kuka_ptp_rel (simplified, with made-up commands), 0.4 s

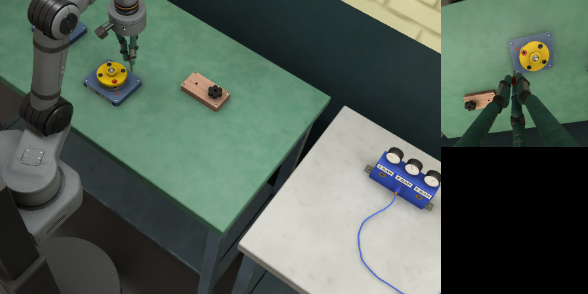R joints -28 28 10 99 -25 84 -56, 517 75 159, 1 0 -100, -53 85 -1, 12. Torso joints 691. Base. Camera -292 -707 1401, 49 26 -83, 59 -80 9

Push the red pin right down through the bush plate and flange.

PTP_REL {A1 -5.76, A2 2.48, A3 -3.98, A4 9.21, A5 2.90, A6 -6.73, A7 11.18}
GRIP(0.0)
